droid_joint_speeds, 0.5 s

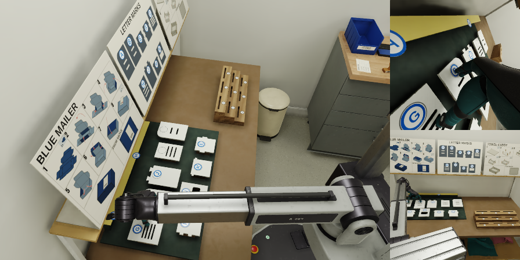R joints 8 91 265 -34 -105 80, 725 -195 51, -28 12 -95, -17 -98 -7, 93, tips 15 -10 122, 24 104 119, 6 106 123, -8 32 78, -18 32 70. Torso joints 546. Base. Camera 676 371 1139, -14 -65 -75, -98 19 3

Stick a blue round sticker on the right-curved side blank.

[0.02, 0.05, -0.126, 0.11, 0.45, 0.24, 0.00, 0.000, 0.000, 0.000, 0.000, 0.000, 0.000, -0.001, -0.002, 0.002, 0.000, 0.000, 0.000, 0.000, 0.000, 0.000, 0.000, 0.000, 0.000, 0.000]
